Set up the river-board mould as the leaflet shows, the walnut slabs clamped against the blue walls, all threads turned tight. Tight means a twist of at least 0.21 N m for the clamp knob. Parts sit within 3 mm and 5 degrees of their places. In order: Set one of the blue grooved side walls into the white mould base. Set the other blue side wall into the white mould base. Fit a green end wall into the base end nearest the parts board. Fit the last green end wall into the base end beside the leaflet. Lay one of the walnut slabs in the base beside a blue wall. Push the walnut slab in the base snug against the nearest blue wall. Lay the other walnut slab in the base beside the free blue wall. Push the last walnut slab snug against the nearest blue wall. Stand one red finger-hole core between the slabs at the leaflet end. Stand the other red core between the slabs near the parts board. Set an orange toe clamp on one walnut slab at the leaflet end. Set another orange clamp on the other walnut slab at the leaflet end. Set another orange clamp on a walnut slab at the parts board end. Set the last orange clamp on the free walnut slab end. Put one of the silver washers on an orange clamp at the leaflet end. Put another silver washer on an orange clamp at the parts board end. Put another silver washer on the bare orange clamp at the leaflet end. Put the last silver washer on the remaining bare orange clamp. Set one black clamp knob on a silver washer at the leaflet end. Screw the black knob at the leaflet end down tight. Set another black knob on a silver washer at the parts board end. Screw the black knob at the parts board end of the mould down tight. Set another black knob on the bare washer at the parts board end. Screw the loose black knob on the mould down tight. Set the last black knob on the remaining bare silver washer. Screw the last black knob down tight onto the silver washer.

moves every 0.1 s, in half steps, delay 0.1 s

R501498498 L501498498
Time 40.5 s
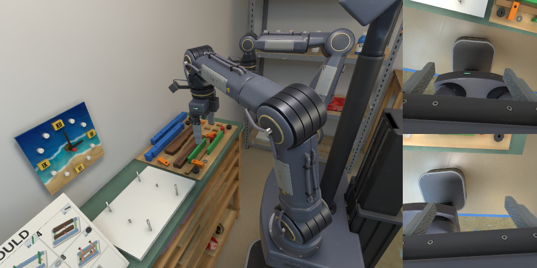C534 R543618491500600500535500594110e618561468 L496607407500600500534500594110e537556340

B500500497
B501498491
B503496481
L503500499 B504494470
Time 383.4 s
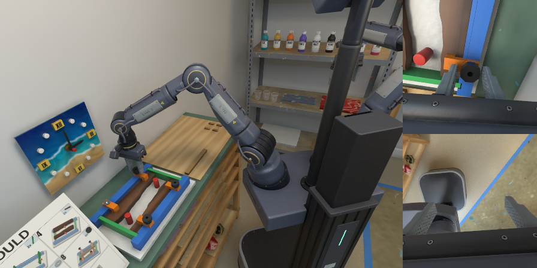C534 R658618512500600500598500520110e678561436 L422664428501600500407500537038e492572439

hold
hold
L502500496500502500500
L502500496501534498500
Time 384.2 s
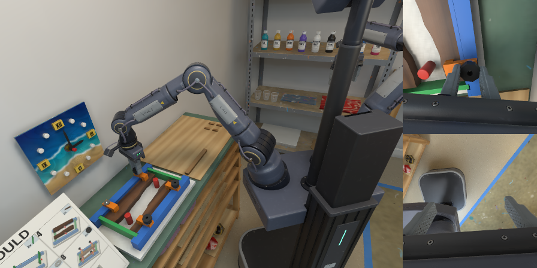C534 R658618512500600500598500520110e678561436 L422664429500600500432500574028e492571436

L501500498498614499500
L500500500500614500500
L500500500500614500500
L500500500500614500500
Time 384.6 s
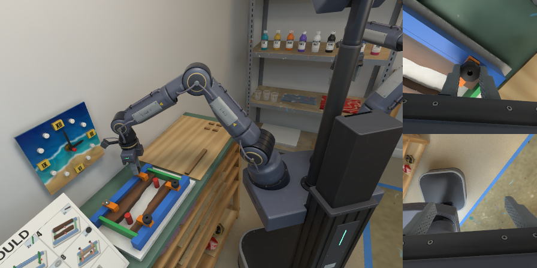C534 R658618512500600500598500520110e678561436 L422664428500600500506500600028e492571432

L500500500500614500500
L499500502500614500500
L499500502500614500500
L501500503500612500500
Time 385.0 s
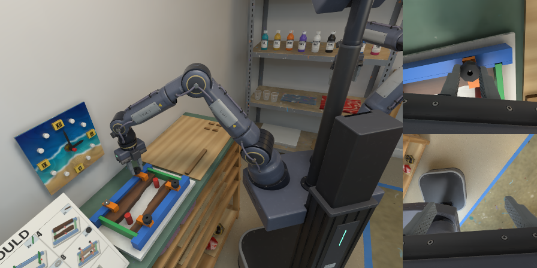C534 R658618512500600500598500520110e678561436 L422664428500600500577500564028e492571429

L501500503500614500500
L501500503500598500500
L503500504500580500500
L503500504500568500500
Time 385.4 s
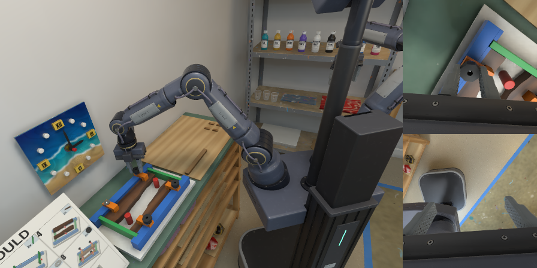C534 R658618512500600500598500520110e678561436 L422664428501600500600499493028e492571426

L503500504500564500500
L503500504500546500500
L503498499500488500500
hold
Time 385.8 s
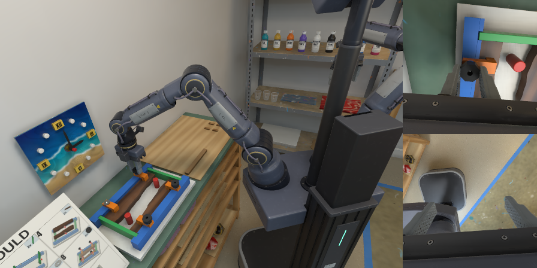C534 R658618512500600500598500520110e678561436 L422664428500600499588499453028e492571425

hold
L502498501
hold
L502498501500500500500
L502498501500508500500
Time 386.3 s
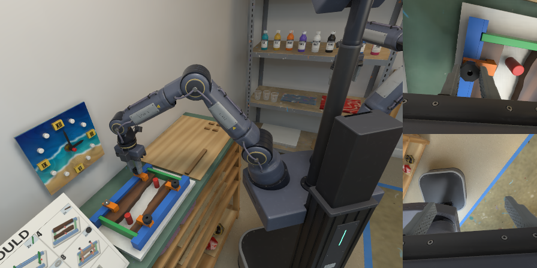C534 R658618512500600500598500520110e678561436 L422664428500600499593499463028e492571426

L502498501500518500500
L502498501500524500500
L502498501500524500500
L503498499500516500500
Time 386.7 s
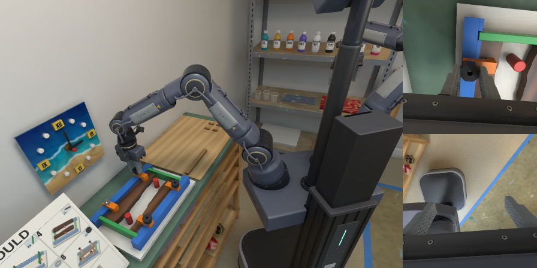C534 R658618512500600500598500520110e678561436 L422664428500600499588499453028e492571425

hold
hold
L503498499500502500511
hold
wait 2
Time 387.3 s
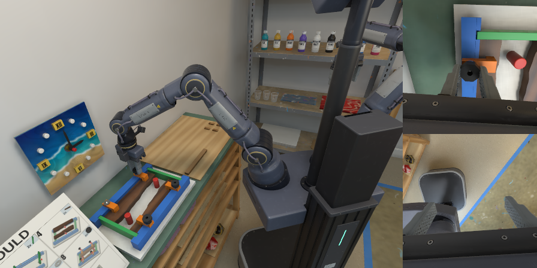C534 R658618512500600500598500520110e678561436 L422664428500600499586500449028e492571425

hold
hold
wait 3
L502496501
L502486501
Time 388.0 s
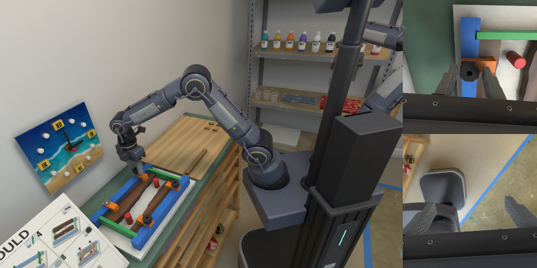C534 R658618512500600500598500520110e678561436 L422664428500600499585499448039e492571425

L504470502
L516450512500494500500
L535440528500488500500
L558454550500480500500
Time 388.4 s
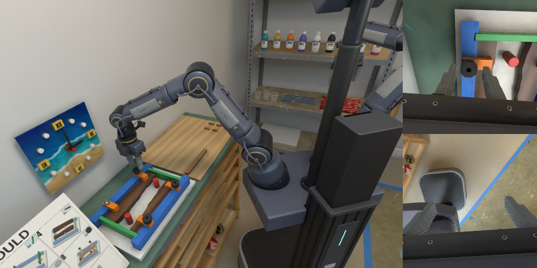C534 R658618512500600500598500520110e678561436 L424657430500600499587499450039e494569425

L577480567500474500500
L584500575501472498500
L584506575500472500500
L584508575500472500500
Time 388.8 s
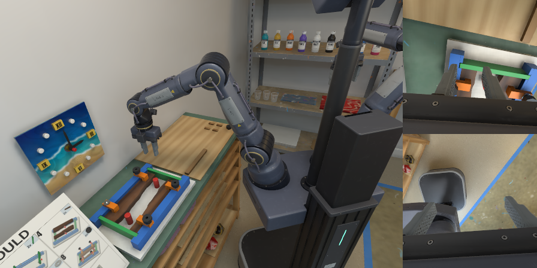C534 R658618512500600500598500520110e678561436 L439653444500600499594499467039e505562423

L584508575500472500500
L584508575501472498500
L586510576501470498500
L582510574502470501500
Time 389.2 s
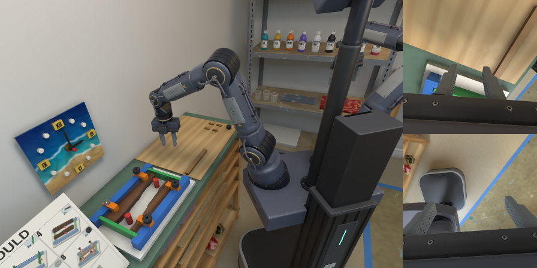C534 R658618512500600500598500520110e678561436 L456655460500600499599500486039e512559421

L584508575500472500500
L584508575500472500500
L584508575501470498500
L584508575503470499500
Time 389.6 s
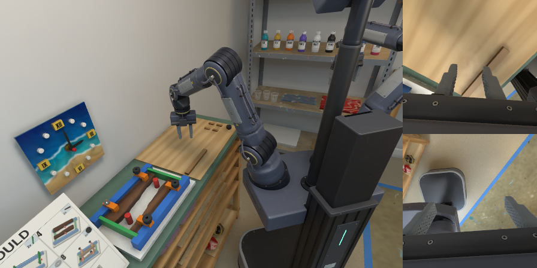C534 R658618512500600500598500520110e678561436 L473657476500600499600500506039e512559421

L583508577501470498500
L582508574500472500500
L582510574500472500500
L586510576502470501500
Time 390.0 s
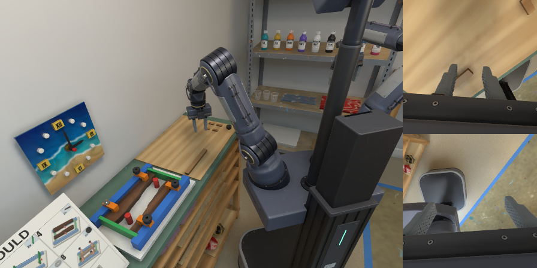C534 R658618512500600500598500520110e678561436 L490659492500600499596500527039e509560427

L584508575503470499500
L584508575501470498500
L582508574500472500500
L584508575500472500500
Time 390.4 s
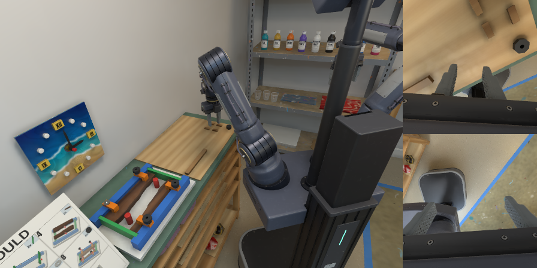C534 R658618512500600500598500520110e678561436 L507661508500600499589500546039e507563439

L581510572503472499500e505522573
L567518560503476499500
L553526547501480498500
L533526529500488500500
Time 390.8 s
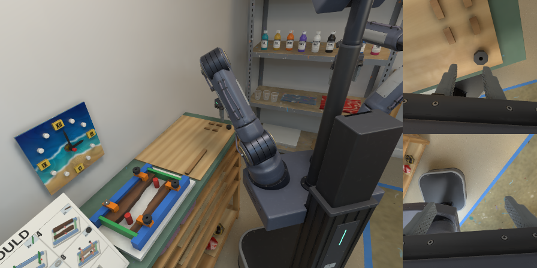C534 R658618512500600500598500520110e678561436 L523665523500600500579500562039e508567454

L513522510
L502512501
hold
hold
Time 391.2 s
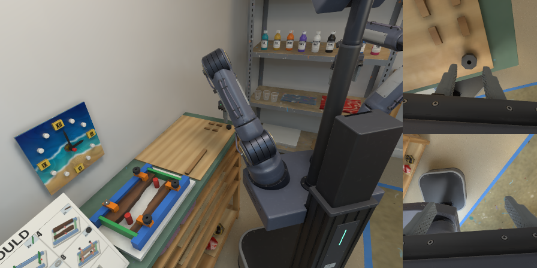C534 R658618512500600500598500520110e678561436 L526669525500600500577500564039e510569461

hold
hold
L499500497
L497500496
hold
L499498497
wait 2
L501508498
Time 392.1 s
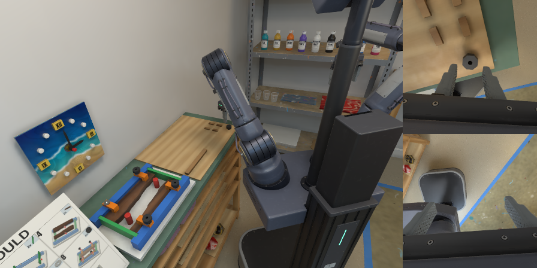C534 R658618512500600500598500520110e678561436 L526669525500600500577500564039e509569460

L501520498
L502532496
L502538496
L501538498
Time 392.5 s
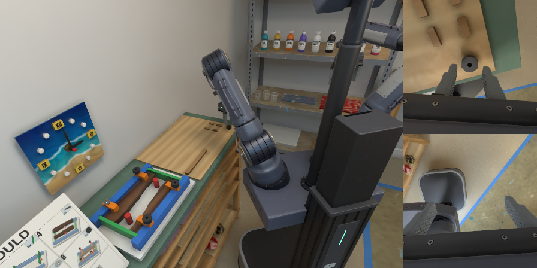C534 R658618512500600500598500520110e678561436 L526673525500600500577500564039e509570462

L499530497
L499520497
L501512498
hold
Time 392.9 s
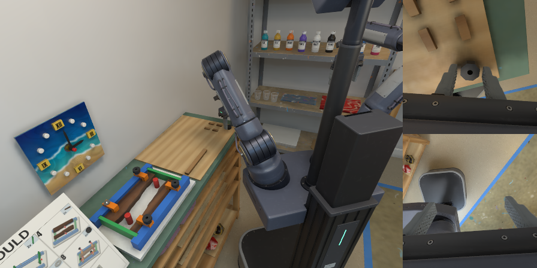C534 R658618512500600500598500520110e678561436 L526679525500600500577500564039e509573466

hold
hold
L498498499500500500460
hold
hold
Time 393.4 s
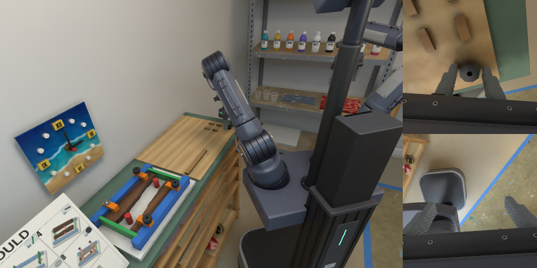C534 R658618512500600500598500520110e678561436 L526680525500600500577500564039e509573466

hold
hold
hold
hold
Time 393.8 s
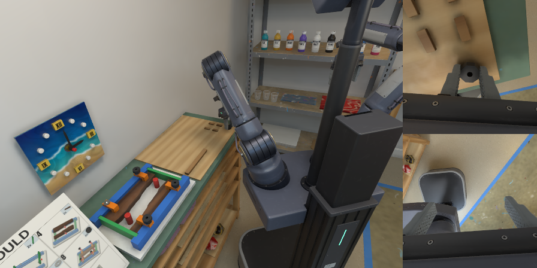C534 R658618512500600500598500520110e678561436 L526680525500600500577500564028e509573466

hold
L500486496
L495472491500496500500
L479458474500486500500
L459452456500476500500
L441462437500468500500
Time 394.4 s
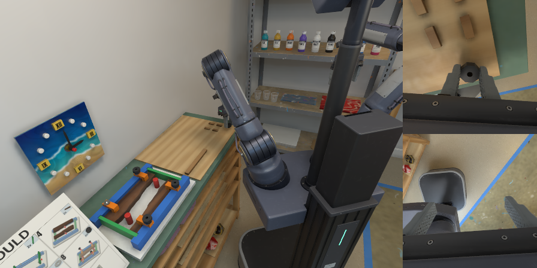C534 R658618512500600500598500520110e678561436 L524675523500600500574500567028e509570462

L434478429500464500500
L431488425500462500500
L431488425500462500500
L431490425500460500500
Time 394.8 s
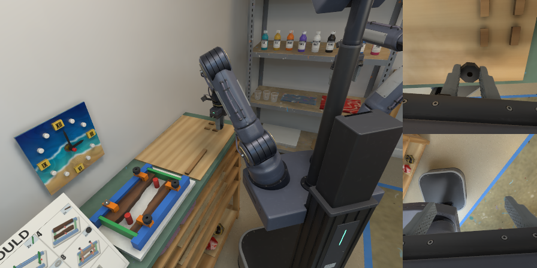C534 R658618512500600500598500520110e678561436 L511670509500600500555500584028e508564446

L432490424500460500500
L431488425499460502500
L433488426499462502500
L433488426500462500500
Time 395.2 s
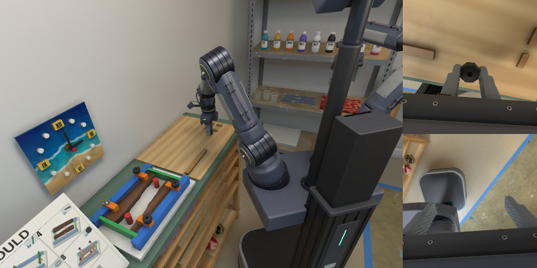C534 R658618512500600500598500520110e678561436 L497668494500600500529500596028e509561433

L430488423500460500500
L430488423498460499500
L430490423498460499500
L431490425500460500500
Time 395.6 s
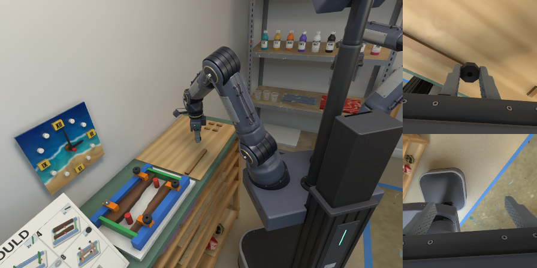C534 R658618512500600500598500520110e678561436 L483665478500600500501500600028e512559423

L433488426499462502500
L431488425499460502500
L431488425499462502500
L431490425500462500500
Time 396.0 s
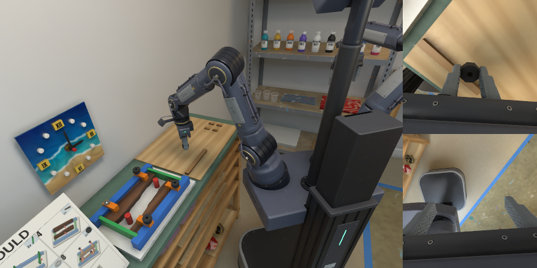C534 R658618512500600500598500520110e678561436 L469663463500600500472500596028e514558419

L432490424500460500500
L431490425500460500500
L431488425500460500500
L431488425499460502500
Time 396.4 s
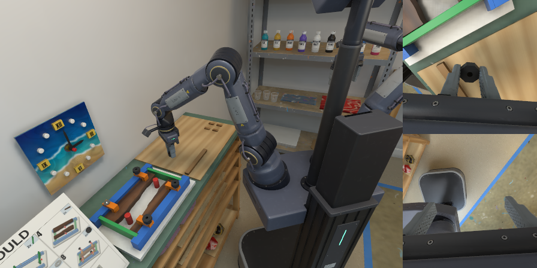C534 R658618512500600500598500520110e678561436 L455661447501600501447500584028e513559420

L431490425499462502500
L432490424500460500500
L433490426500462500500
L432488424500460500500
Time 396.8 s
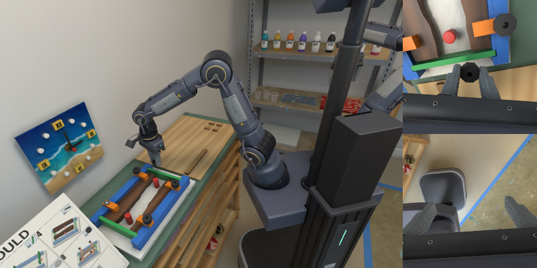C534 R658618512500600500598500520110e678561436 L440659432500600501425500566028e507561424

L433488426500460500500
L433488426497462501500
L431490425497462501500e441540503
L433490426500460500500
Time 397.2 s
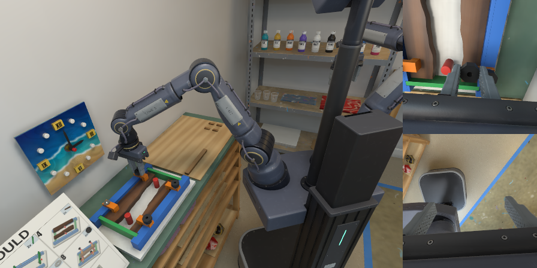C534 R658618512500600500598500520110e678561436 L426657416501600500409500542028e496567428

L432490424502460501500
L433490426499462502500
L435492427499462502500
L445506439500468500500
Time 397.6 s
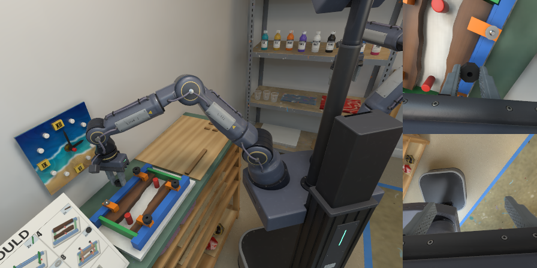C534 R658618512500600500598500520110e678561436 L412655401501600500401501515028e483578426

L459520452500474500500
L473526472499484502500
L490522489
L499512497
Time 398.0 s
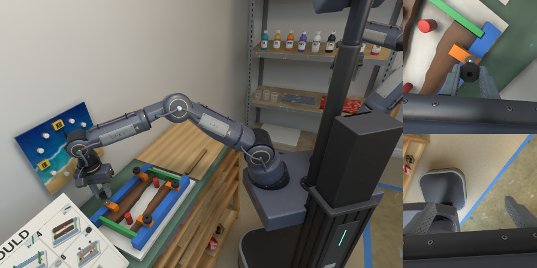C534 R657618512500600500598500520110e678561436 L402658391501600500400501496028e473590421

hold
hold
hold
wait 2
L506496501
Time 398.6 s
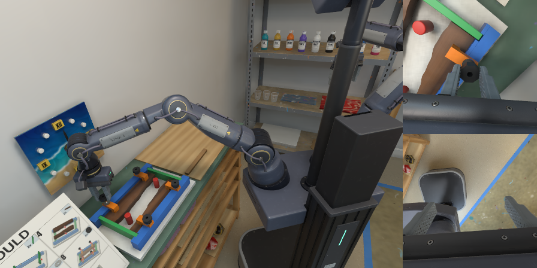C534 R658618512500600500598500520110e678561436 L402660390500600500400500496028e473591421

hold
hold
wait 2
L503502499
L503506499
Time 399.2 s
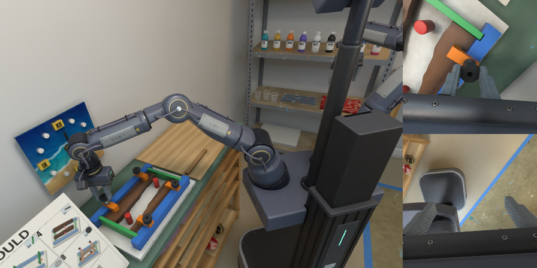C534 R658618512500600500598500520110e678561436 L402660390500600500400500496028e473590421

L502510501
L502510501
L503510499
L503506499
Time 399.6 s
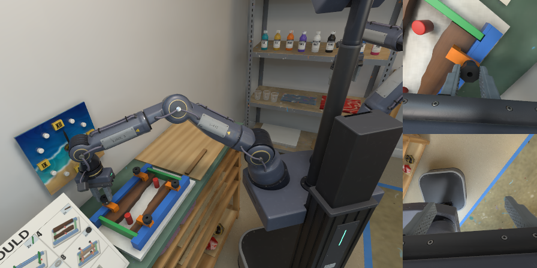C534 R658618512500600500598500520110e678561436 L402662390500600500400500496028e473591421

hold
hold
L503502499500544500500
L503502499500588500500
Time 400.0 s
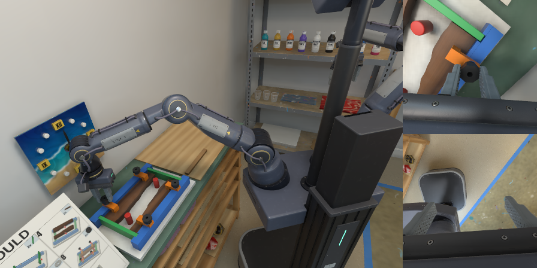C534 R658618512500600500598500520110e678561436 L403663390500600500400500498028e473591421

L503502499500610500500
L503502499500614500500
L503502499500614500500
L503502499500614500500
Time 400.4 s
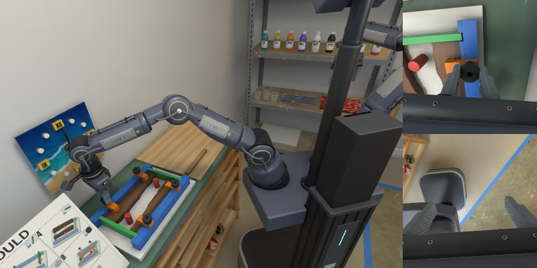C534 R658618512500600500598500520110e678561436 L402663390500600500427500568028e474590419

L503502499502612501500
L503502499502612501500
L503502499500612500500
L503502499501614498500
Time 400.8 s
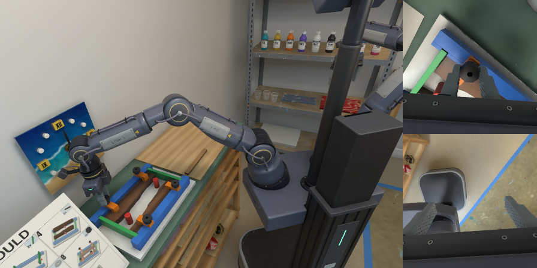C534 R658618512500600500598500520110e678561436 L402663390500600500497500600028e475589416

L503502499503614499500
L503502499502612501500
L503502499502614501500
L503502499503614499500
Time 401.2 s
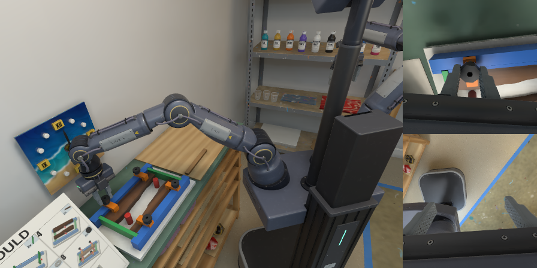C534 R658618512500600500598500520110e678561436 L402663391500600500570500572028e475588413

L503502499503614499500
L503502499503606499500
L503502499503584499500
L503502499501556498500
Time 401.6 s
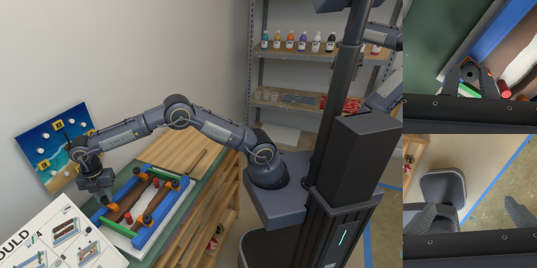C534 R658618512500600500598500520110e678561436 L402663391500600500600500503028e476588411

L503502499501542498500
L503502499503538499500
L503502499500538500500
L501502498500542500500
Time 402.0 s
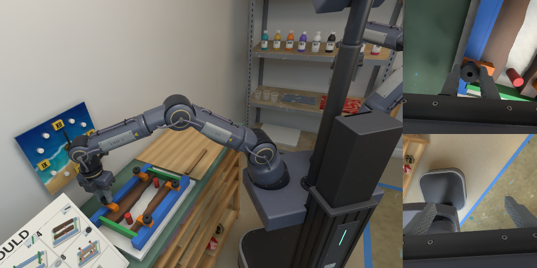C534 R658618512500600500598500520110e678561436 L403663391500600500596500473028e477588409

L501502498501568498500
L501502498500586500500
L501502498500566500500
hold
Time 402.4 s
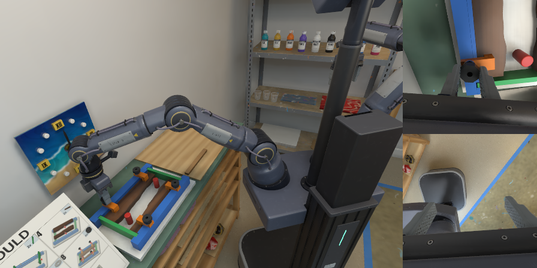C534 R658618512500600500598500520110e678561436 L403663391500600500573500431028e477588408

hold
hold
L500498500
hold
hold
hold
L501498498500500500510
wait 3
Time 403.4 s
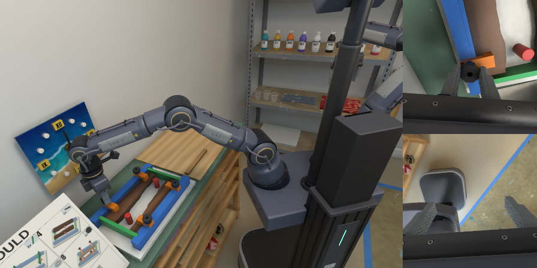C534 R658618512500600500598500520110e678561436 L403663391500600500569500428028e477588407

hold
hold
L502500501500484500500
L502500501500444500500
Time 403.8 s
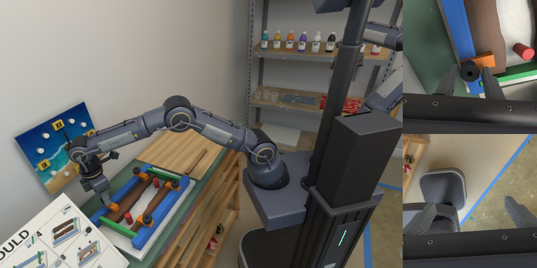C534 R658618512500600500598500520110e678561436 L402663390500600500569500428038e477588407

L503500499500408500500
L503500499500392500500
L503498499500390500500
L503498499500390500500
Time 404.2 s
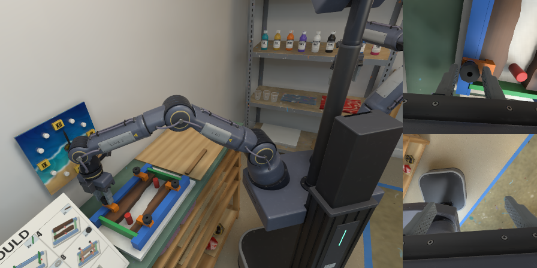C534 R658618512500600500598500520110e678561436 L402663390500600500596500474038e476588409

L502498501500392500500
L502498501500390500500
L502498501500390500500
L503498499500390500500
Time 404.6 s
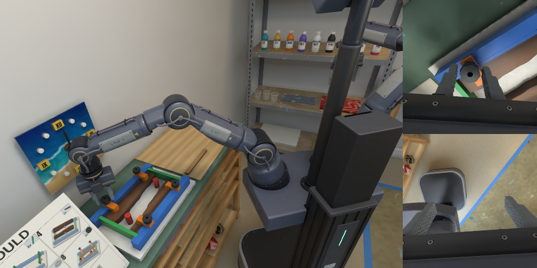C534 R658618512500600500598500520110e678561436 L402663390500600500587500550038e476588412

L503498499500392500500
L503498499500390500500
L502498501501390498500
L503498499501392498500
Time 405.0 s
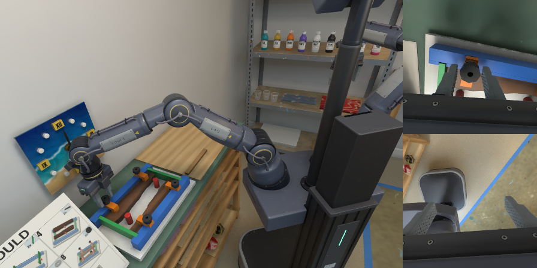C534 R658618512500600500598500520110e678561436 L403663390500600500526500597038e475589415

L501498498498390499500
L502500501498392499500
L502500501500390500500
L503498499500390500500
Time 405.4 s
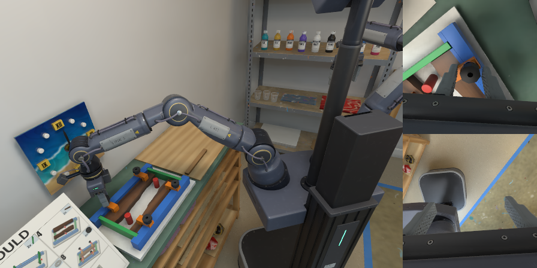C534 R658618512500600500598500520110e678561436 L402663390501600500450500587038e474590418

L503496499500392500500
L502498501500388500500
L503498499500408500500
L501498498500448500500
